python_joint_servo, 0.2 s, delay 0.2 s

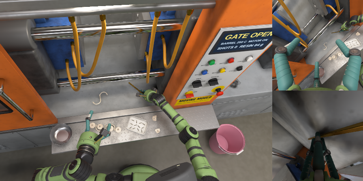R joints 64 0 -68 41 -127 41 -84, 705 54 -2, 57 39 -73, -60 -41 -69, 16. L joints 41 86 39 139 -78 96 37, 321 305 469, 92 -12 -38, -18 -97 -14, 102. Torso joints 594. Camera 35 205 1332, 46 -7 -89, 2 -100 9
right.servo_j([1.117, -0.006, -1.187, 0.716, -2.222, 0.709, -1.462])
right.gripper.move(0.016)
left.servo_j([0.717, 1.507, 0.688, 2.428, -1.353, 1.674, 0.649])
left.gripper.move(0.102)
torso.move(0.594)

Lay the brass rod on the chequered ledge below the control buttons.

right.servo_j([1.115, -0.009, -1.186, 0.708, -2.215, 0.703, -1.477])
right.gripper.move(0.000)
left.servo_j([0.716, 1.508, 0.686, 2.427, -1.354, 1.671, 0.648])
